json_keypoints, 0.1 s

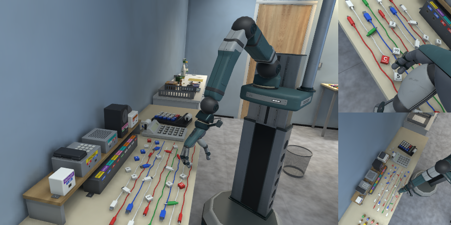R 599 -8 897, -13 34 -93, 82 -49 -29, 75, tips 16 4 124, 24 93 125, 6 94 125. Base. Camera 1252 452 1373, -67 -67 -32, -71 70 5
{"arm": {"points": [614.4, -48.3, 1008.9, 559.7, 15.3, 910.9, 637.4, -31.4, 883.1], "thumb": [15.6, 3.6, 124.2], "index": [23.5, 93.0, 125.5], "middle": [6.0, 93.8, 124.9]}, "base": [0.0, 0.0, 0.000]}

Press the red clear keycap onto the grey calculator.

{"arm": {"points": [652.3, -35.9, 1001.4, 610.1, -3.5, 887.7, 680.1, -25.4, 879.4], "thumb": [15.6, 12.3, 124.1], "index": [23.5, 81.6, 125.5], "middle": [6.0, 81.2, 124.9]}, "base": [0.1, 0.0, 0.000]}
